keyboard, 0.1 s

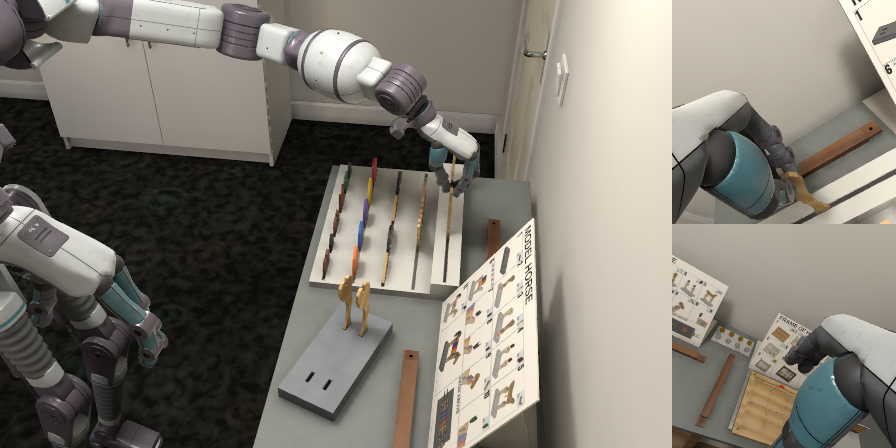R -279 621 551, 0 100 0, 95 0 -30, 119, tips 21 -14 152, 30 130 154, 6 130 155. L 237 984 1271, 3 100 0, -99 3 16, 0, tips 21 -47 153, 33 -67 154, 7 -67 154. Base. Camera 1152, -1 65 76, 100 2 0

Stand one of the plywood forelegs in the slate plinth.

L> a2 r14 s4
